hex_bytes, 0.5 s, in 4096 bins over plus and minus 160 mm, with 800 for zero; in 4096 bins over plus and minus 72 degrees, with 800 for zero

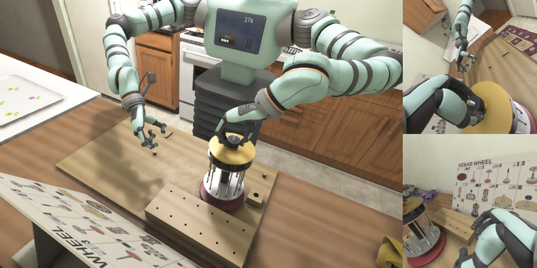R -81 392 454, 77 62 -13, -25 11 -96, 26, tips 13 13 91, 14 66 92, 5 37 62. L 101 325 388, 1 100 1, 98 -1 -18, 25, tips 13 -21 104, 18 -59 105, 3 -57 105. Base. Camera 541, 5 62 78, 100 -7 0

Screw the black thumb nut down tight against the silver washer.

7F78077FB800800800AF98008008008008008008008008007F87F47FC806801B63DFA800800800800800800800800800800800800
